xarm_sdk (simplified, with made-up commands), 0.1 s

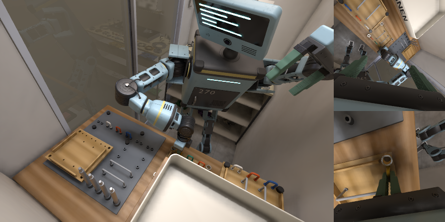R 393 -178 47, 1 0 -100, -90 43 -1, 7. L 498 9 582, 3 -43 -90, 22 -88 42, 110. Base. Camera 851 -291 780, -72 2 -70, -7 99 10
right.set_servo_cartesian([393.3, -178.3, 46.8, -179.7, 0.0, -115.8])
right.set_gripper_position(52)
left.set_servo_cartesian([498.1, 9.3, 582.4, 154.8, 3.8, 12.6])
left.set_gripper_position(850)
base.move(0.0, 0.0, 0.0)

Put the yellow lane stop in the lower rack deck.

right.set_servo_cartesian([393.4, -178.4, 45.6, -179.7, -0.1, -115.8])
right.set_gripper_position(137)
left.set_servo_cartesian([498.3, 9.5, 582.4, 154.8, 3.9, 12.6])
base.move(0.1, 0.0, 0.0)
